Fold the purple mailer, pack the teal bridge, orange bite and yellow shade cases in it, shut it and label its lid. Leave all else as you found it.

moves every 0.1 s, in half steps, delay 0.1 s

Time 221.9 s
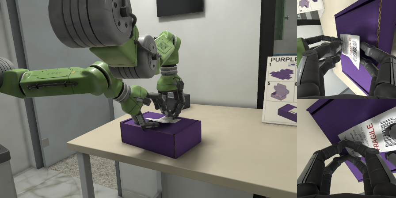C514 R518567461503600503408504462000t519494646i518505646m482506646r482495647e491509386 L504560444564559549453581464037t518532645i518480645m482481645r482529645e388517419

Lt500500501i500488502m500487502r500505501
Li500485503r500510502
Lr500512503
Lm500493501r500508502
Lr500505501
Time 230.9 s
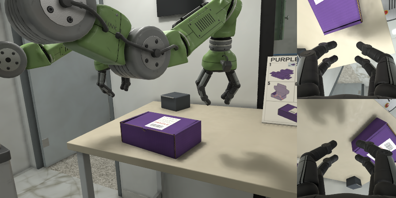C514 R549545426499598520400499500040t519472647i518528647m482528647r482472647e494507365 L468543473522596515415526454040t518528646i518472646m482472647r482528647e401507413

done
